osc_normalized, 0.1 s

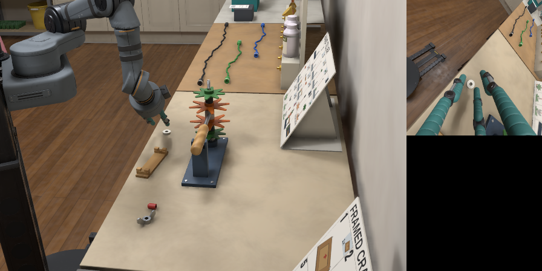R 417 -5 62, 36 60 -72, 37 61 69, 43. Base. Camera 43 -1511 792, 29 84 -46, 94 -35 -4

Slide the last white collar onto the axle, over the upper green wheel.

[0.018, 0.002, -0.019, 0.000, 0.000, 0.000, 0.33, 0.000, 0.000, 0.000]
